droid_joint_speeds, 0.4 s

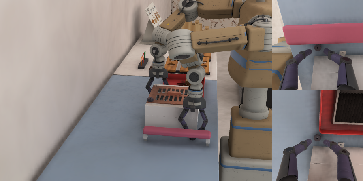R joints 92 9 -126 71 -55 12 -24, 444 -182 825, -1 0 -100, -100 0 1, 33, tips 0 -25 146, 0 24 146. L joints 88 18 -121 122 -64 -18 10, 257 179 826, 0 0 -100, 100 0 0, 33, tips 0 25 145, 0 -24 146. Torso joints 534. Base. Camera 226 1775 1576, 16 -93 -35, -99 -17 0

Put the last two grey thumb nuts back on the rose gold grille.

[-0.04, -0.02, -0.02, -0.05, 0.02, 0.00, -0.02, 0.73, 0.000, 0.000, 0.000, 0.000, 0.000, 0.000, -0.05, 0.00, -0.02, -0.06, 0.03, -0.03, -0.05, 0.74, 0.000, 0.000, 0.000, 0.000, 0.000, 0.000, 0.000, 0.000, 0.000, 0.000]
